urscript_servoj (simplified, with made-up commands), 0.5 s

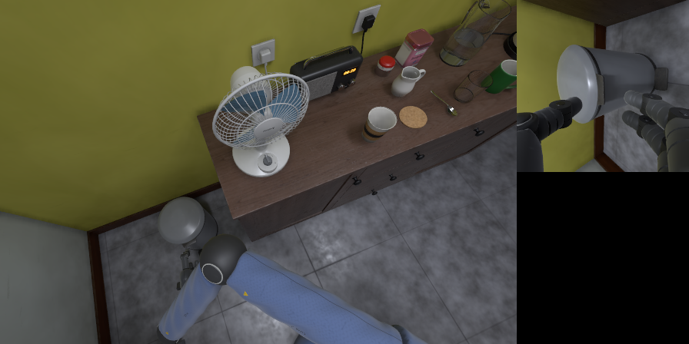R joints 94 9 -137 87 -76 -31 46, 887 -219 427, 50 -56 -66, -44 50 -75, 56, tips 0 -40 176, 15 38 178, -15 38 178. Torso joints 368. Camera 514 -309 1615, 20 -34 -92, -91 -40 -5
servoj([1.6462, 0.1529, -2.3960, 1.5245, -1.3266, -0.5498, 0.7983])
rq_move(162)
set_thumb([0.000, -0.040, 0.176])
set_index([0.015, 0.038, 0.178])
set_middle([-0.015, 0.038, 0.178])
set_torso([0.368])

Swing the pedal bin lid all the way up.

servoj([1.6132, 0.1273, -2.4200, 1.4882, -1.3333, -0.5957, 0.8127])
rq_move(161)
